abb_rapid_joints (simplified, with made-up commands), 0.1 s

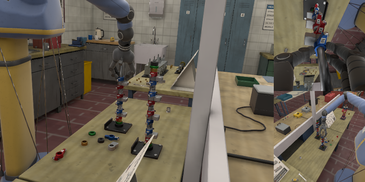R joints 94 66 -119 116 -49 12 -32, 592 -307 311, -6 47 -88, -98 15 14, 19, tips 0 -22 176, 15 24 178, -15 16 176. Torso joints 906. Base. Camera 650 -1614 602, 2 96 -28, 100 -1 6
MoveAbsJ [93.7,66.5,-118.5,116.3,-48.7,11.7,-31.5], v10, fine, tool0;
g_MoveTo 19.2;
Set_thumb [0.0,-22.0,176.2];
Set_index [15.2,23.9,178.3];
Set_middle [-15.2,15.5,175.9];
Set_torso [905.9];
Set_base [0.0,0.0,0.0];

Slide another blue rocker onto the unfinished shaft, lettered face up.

MoveAbsJ [93.7,66.5,-118.5,116.3,-48.6,11.6,-31.5], v10, fine, tool0;
g_MoveTo 17.2;
Set_thumb [0.0,-23.0,176.2];
Set_index [15.2,22.9,178.3];
Set_middle [-15.2,15.1,176.1];
